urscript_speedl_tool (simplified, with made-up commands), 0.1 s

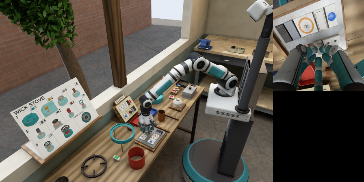R 19 981 995, -1 100 -1, -95 0 30, 18, tips 0 -17 148, 17 -6 148, 10 14 148, -10 14 148, -14 -5 147. Base. Camera 1056, -3 54 84, 100 5 0

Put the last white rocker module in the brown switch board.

speedl(in_tool([-0.188, 0.005, -0.063, -0.03, 0.01, 0.03]), a=5)
rq_move(247)
set_thumb([0.000, 0.003, -0.012])
set_index([-0.017, 0.002, -0.015])
set_middle([-0.018, -0.018, -0.018])
set_ring([0.012, -0.021, -0.017])
set_little([0.015, 0.010, -0.012])
set_base([0.000, 0.000, 0.00])
